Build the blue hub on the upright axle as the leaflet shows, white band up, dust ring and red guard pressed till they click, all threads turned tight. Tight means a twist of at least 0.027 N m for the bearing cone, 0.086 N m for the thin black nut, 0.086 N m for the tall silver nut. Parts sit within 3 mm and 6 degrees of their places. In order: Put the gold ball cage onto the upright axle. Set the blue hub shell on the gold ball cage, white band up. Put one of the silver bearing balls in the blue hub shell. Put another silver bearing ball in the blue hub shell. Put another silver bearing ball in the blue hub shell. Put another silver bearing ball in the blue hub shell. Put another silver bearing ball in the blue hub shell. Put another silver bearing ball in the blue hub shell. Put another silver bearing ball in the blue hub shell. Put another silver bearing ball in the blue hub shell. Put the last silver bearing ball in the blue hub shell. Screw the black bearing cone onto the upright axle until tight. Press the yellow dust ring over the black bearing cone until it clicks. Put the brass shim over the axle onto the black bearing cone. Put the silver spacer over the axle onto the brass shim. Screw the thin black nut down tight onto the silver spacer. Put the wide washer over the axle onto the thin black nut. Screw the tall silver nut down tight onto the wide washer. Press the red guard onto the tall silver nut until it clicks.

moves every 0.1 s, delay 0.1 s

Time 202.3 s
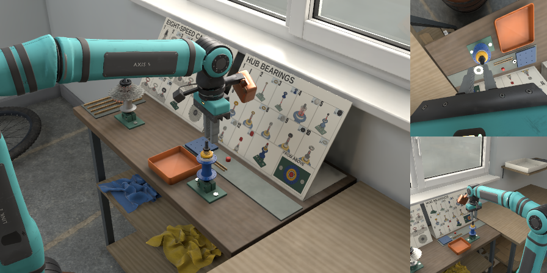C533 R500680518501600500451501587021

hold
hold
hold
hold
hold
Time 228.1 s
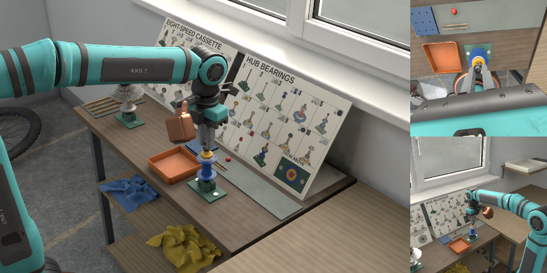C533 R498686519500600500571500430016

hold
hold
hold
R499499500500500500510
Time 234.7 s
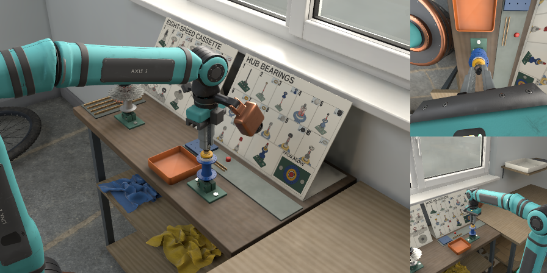C533 R498686519500600501571500571016

R499499499499577500500
R499499499499577500500
R499499499500577500500
R499499499500577500500
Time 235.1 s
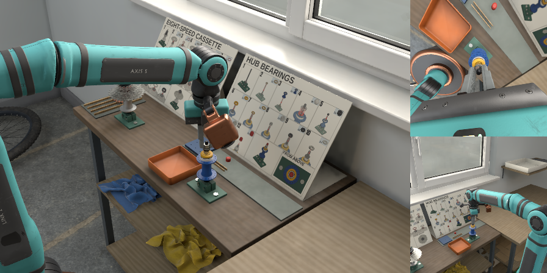C533 R498687519500600500600500499016

R499499499500574501500
R499499499500555501500
R499499499500533501500
hold
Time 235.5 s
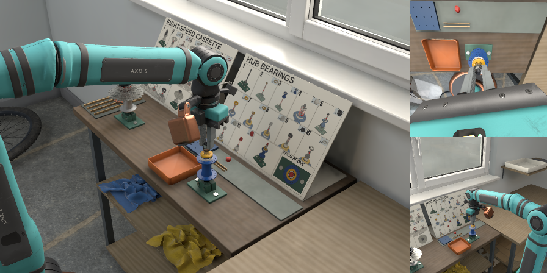C533 R498687519500600500575500433016

R499499499500505500500
hold
hold
hold
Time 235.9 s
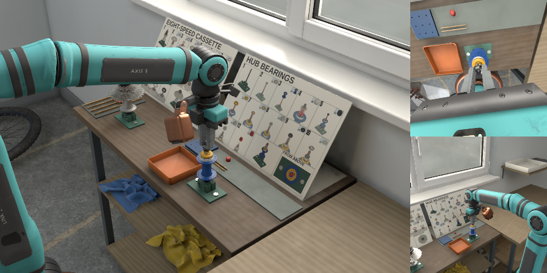C533 R498687519500600500569500428016

R499499499500500500510
R499499499500500500507
hold
hold
R499499500500496500500
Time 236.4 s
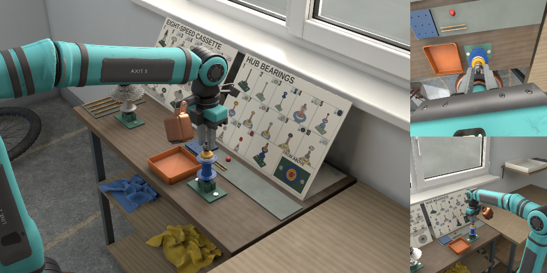C533 R498687519500600500569500428023

R499499500500477500500
R499499500500455500500
R499499500500437500500
R499499499500428500500
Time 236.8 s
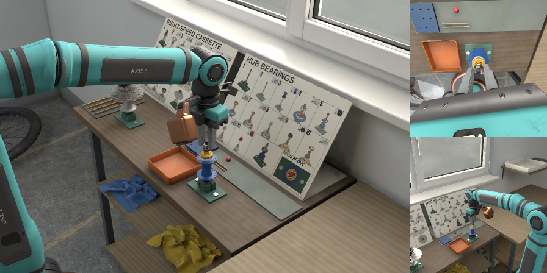C533 R498687519500600500580500440023

R499499499500424500500
R499498499500423500500
R499498500500422499500
R499499500500423499500
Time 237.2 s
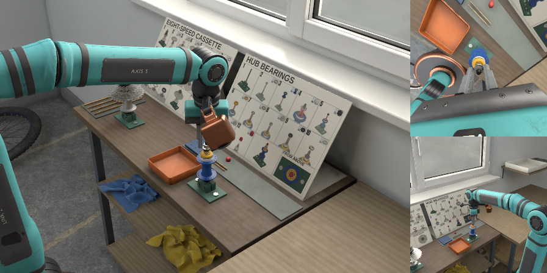C533 R498687519500600500599500512023

R499499500500423499500
R499499499500423500500
R500499499500423500500
R500499499500422500500
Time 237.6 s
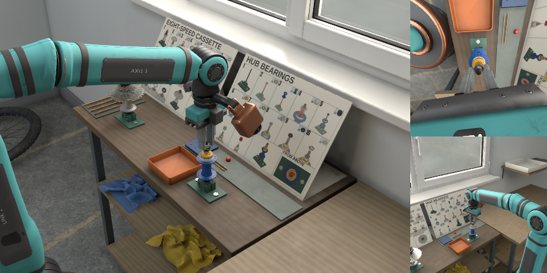C533 R498686519500600500561500580023

R500499499501422500500
R499499500501422500500
R499499500501423500500
R499499500500423500500
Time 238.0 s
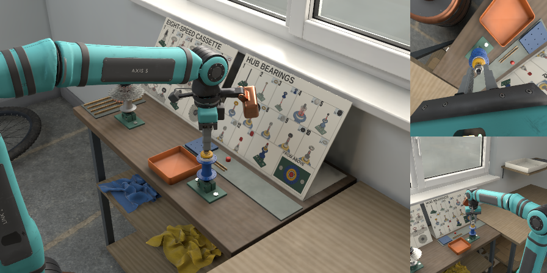C533 R498686519500600500484500599023

R499499499500423500500
R499499499500423500500
R499499499500423500500
R499499500501423500500
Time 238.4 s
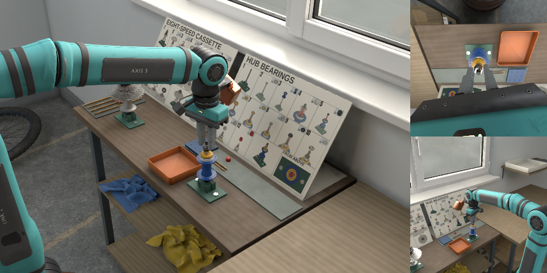C533 R498687519500600499418500557023

R499499500500422500500
R500499500500422500500
R500499499500422500500
R500499499500423501500
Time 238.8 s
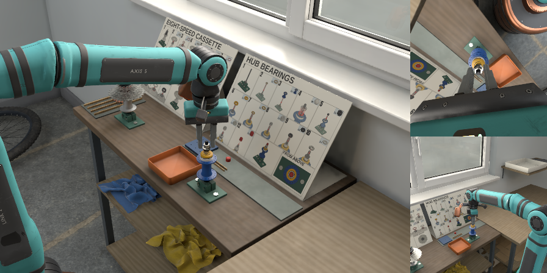C533 R498687519501600500402501480023

R499499499500423501500
R499498500499427500500
R499499500500445500500
R499499500500467500500
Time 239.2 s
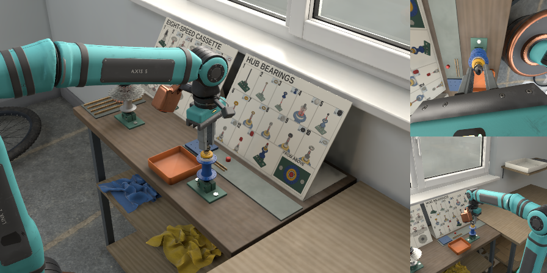C533 R498687519500600500446500416023

hold
hold
hold
hold
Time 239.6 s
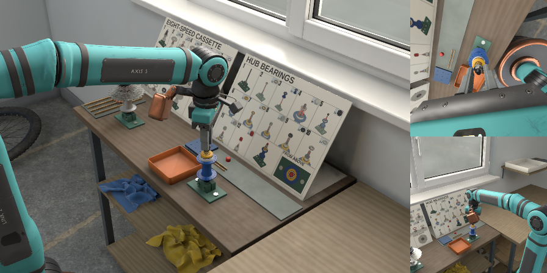C533 R498687519500600500472500404023

R499498499500500500477
hold
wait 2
R499498499500504500500
R499499499500522500500
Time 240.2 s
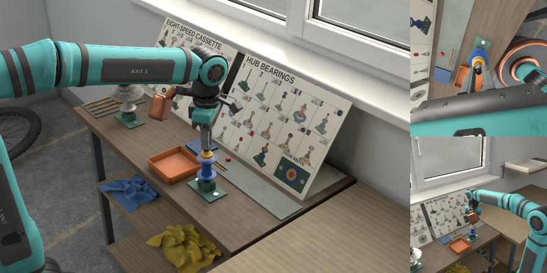C533 R498687519500600500472500404016

R499499499500544500500
R499499499500563500500
R499499499500573500500
R499499499500576500500
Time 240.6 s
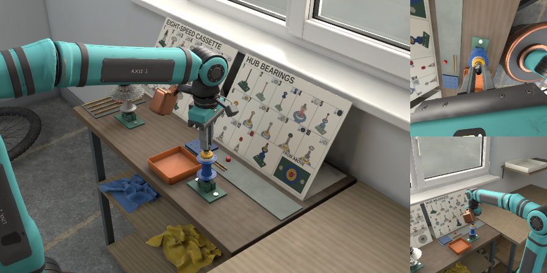C533 R498687519500600500443500418016

R499499499500577500500
R499499499500578500500
R499499499500578500500
R499499499500578500500
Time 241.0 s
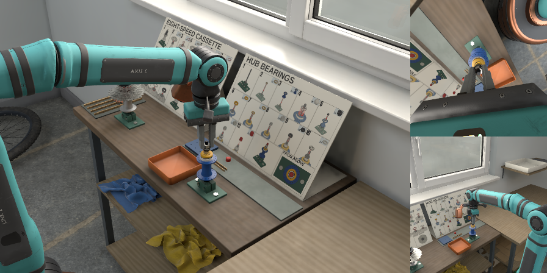C533 R498687519500600500401500483016

R499499499500578500500
R499499499500578500500
R499499499500578500500
R499499499500578500500
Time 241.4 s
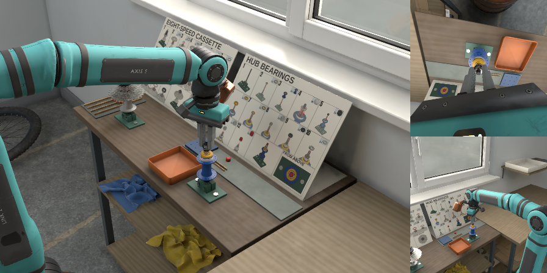C533 R498687519500600500420500559016

R499499499500578500500
R499499499500578500500
R499499499500578500500
R499499499500577500500
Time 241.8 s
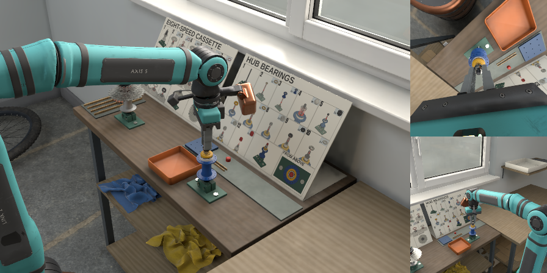C533 R498687519500600500488500599016

R499499499500577500500
R499499499500577500500
R499499499500577500500
R499499500500578500500
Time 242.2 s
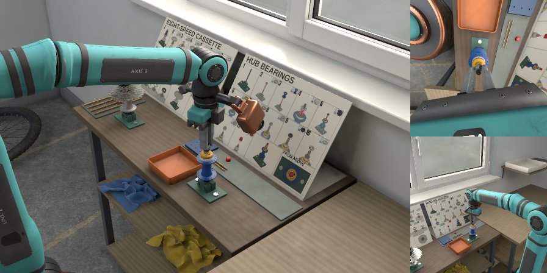C533 R498687519500600500563500578016

R499499500500578500500
R499499500500578500500
R499499500500577500500
R499499500501577500500
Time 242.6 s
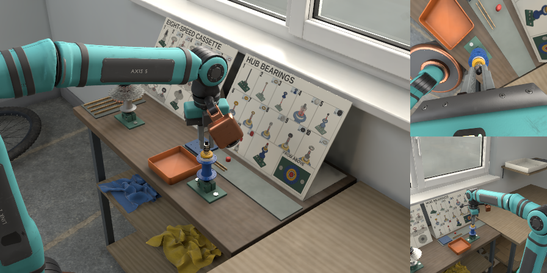C533 R498687519500600500600500508016

R499499499501573500500
R499499499501555500500
R499499499500533500500
hold
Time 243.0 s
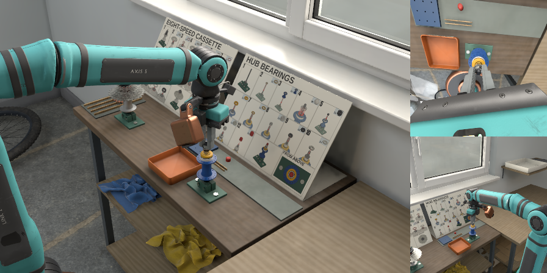C533 R498687519501600500578500437016

hold
hold
hold
R499498500500500500510
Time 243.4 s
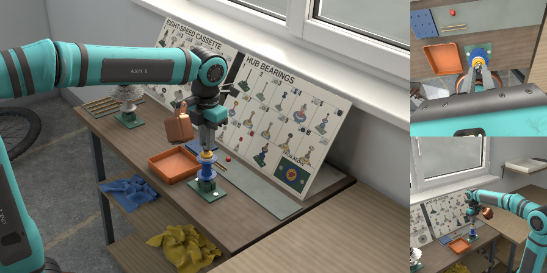C533 R498687519500600500570500428016

R499498500500500500507
hold
hold
R500499499500497500500
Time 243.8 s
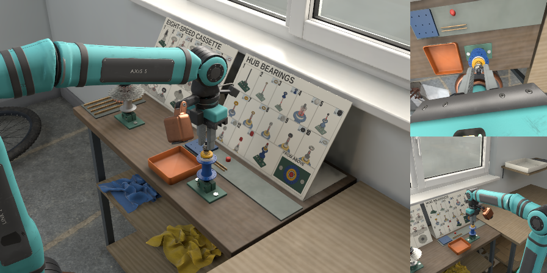C533 R498687519500600500569500428023

R500499499500478500500
R499499499500456500500
R499499500500437500500
R499499500500427500500
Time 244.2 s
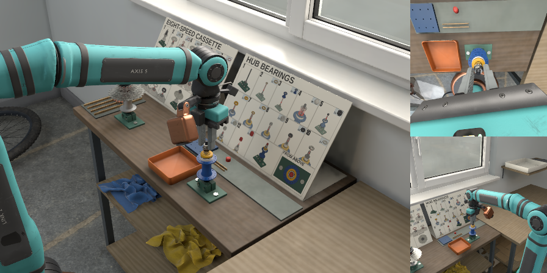C533 R498687519500600500580500440023

R499499500500424500500
R499499499500423500500
R499499499500423500500
R499499499500423499500
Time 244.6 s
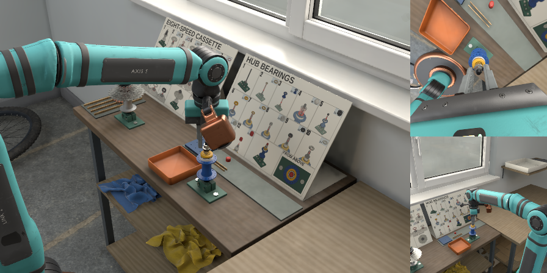C533 R498687519500600500599500512023

R499499500500423499500
R499499500500422499500
R499499500500422500500
R499499499500422500500
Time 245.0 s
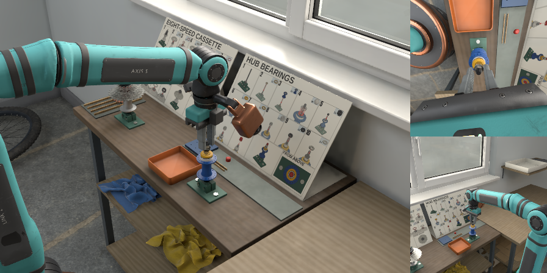C533 R498687519500600500561500580023

R500499499501423500500
R499499499501423500500
R499499499501423500500
R499499500500423500500
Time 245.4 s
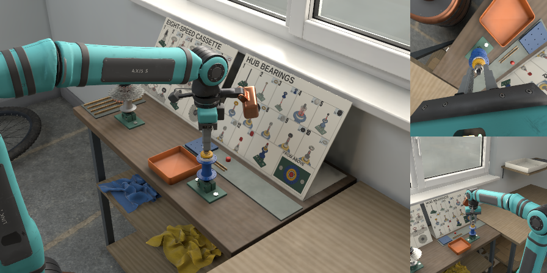C533 R498687519500600500484500599023

R499499500500423500500
R500499500500423500500
R500499499501422500500
R500499499501422500500
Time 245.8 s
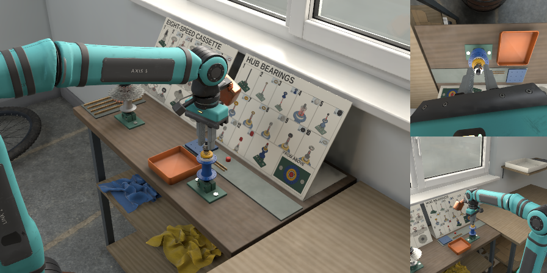C533 R498687519500600499418500557023

R499499499500422500500
R499499500500423500500
R499499500500423500500
R499499500500423500500
